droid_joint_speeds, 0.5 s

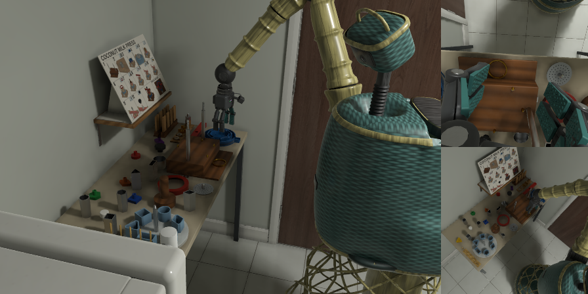R joints 165 17 -18 124 -19 -38 16, 549 -441 244, 0 0 -100, 40 92 0, 80. Torso joints 581. Camera 427 1236 1005, 7 -89 -46, -100 -9 2

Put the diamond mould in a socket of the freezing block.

[-0.26, -0.25, 0.42, -0.03, 0.19, 0.12, 0.30, 0.58, 0.000]
